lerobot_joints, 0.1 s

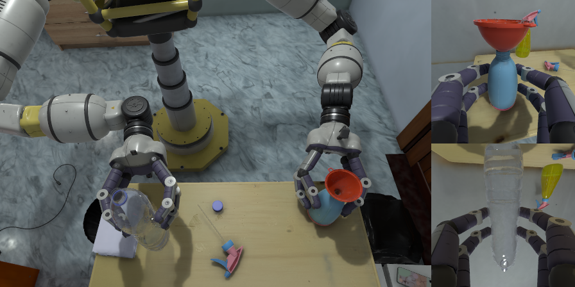R joints 74 22 -96 111 -18 -86 4, 853 -16 190, 100 8 -1, -8 100 -2, 69, tips 30 -46 234, 29 49 234, -29 47 234, -29 -44 234. L joints 8 53 -11 114 -141 30 -74, 835 477 81, 92 -30 -26, -31 -95 0, 54, tips 30 38 235, 29 -41 234, -29 -53 235, -29 50 234. Torso joints 476. Camera 1065 184 843, -53 0 -85, 10 99 -7
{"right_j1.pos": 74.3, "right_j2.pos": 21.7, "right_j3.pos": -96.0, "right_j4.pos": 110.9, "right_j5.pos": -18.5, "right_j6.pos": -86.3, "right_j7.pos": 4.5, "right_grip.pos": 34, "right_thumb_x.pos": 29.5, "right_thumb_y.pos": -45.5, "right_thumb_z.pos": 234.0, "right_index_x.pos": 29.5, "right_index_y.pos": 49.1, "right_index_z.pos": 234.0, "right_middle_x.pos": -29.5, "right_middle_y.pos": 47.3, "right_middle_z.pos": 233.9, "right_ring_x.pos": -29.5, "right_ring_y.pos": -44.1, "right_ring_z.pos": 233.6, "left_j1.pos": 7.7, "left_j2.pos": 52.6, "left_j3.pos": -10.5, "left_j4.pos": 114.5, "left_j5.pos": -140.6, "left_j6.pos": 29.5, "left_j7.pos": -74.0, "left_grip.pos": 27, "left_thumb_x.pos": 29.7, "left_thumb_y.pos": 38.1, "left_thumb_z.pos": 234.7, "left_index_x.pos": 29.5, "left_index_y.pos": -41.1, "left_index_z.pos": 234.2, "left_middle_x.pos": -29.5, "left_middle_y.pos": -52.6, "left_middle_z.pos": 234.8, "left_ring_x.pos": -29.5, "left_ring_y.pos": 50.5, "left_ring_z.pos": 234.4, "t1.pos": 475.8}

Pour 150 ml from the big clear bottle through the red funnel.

{"right_j1.pos": 73.4, "right_j2.pos": 23.1, "right_j3.pos": -96.8, "right_j4.pos": 111.3, "right_j5.pos": -20.2, "right_j6.pos": -86.4, "right_j7.pos": 5.8, "right_grip.pos": 27, "right_thumb_x.pos": 29.3, "right_thumb_y.pos": -31.9, "right_thumb_z.pos": 230.8, "right_index_x.pos": 29.5, "right_index_y.pos": 25.8, "right_index_z.pos": 228.8, "right_middle_x.pos": -29.5, "right_middle_y.pos": 24.8, "right_middle_z.pos": 228.7, "right_ring_x.pos": -29.5, "right_ring_y.pos": -23.6, "right_ring_z.pos": 228.5, "left_j1.pos": 7.6, "left_j2.pos": 52.4, "left_j3.pos": -10.4, "left_j4.pos": 114.4, "left_j5.pos": -140.9, "left_j6.pos": 29.5, "left_j7.pos": -74.0, "left_grip.pos": 19, "left_thumb_x.pos": 29.5, "left_thumb_y.pos": 33.0, "left_thumb_z.pos": 233.5, "left_index_x.pos": 30.5, "left_index_y.pos": -36.1, "left_index_z.pos": 233.2, "left_middle_x.pos": -28.5, "left_middle_y.pos": -47.5, "left_middle_z.pos": 234.4, "left_ring_x.pos": -27.5, "left_ring_y.pos": 46.7, "left_ring_z.pos": 233.3, "t1.pos": 476.5}
